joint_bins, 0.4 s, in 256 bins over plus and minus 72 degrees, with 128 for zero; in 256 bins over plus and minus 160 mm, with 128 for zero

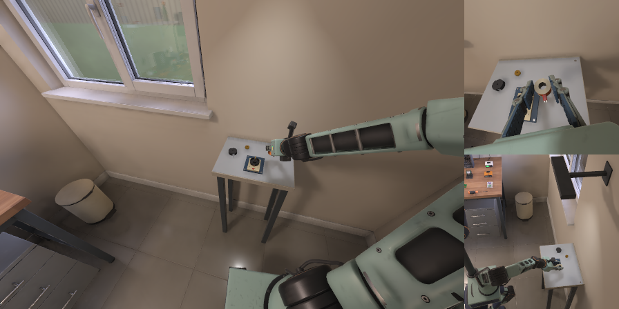R joints -114 -33 -105 133 53 -24 103, 574 22 113, 74 12 -66, 16 -99 1, 39. Torso joints 294. Base. Camera 2 145 585, 73 9 -68, 13 -99 0

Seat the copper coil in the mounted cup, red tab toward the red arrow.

92 129 126 127 152 89 148 58 128 128 128 128
